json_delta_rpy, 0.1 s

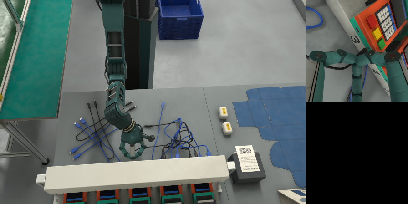R 527 267 49, 57 26 -78, 71 -63 31, 1, tips 0 -10 137, 5 3 134, -9 5 137. Base. Camera 838 427 1086, -50 -15 -85, -35 94 4

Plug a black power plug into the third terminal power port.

{"arm": {"grip": 0.00}}
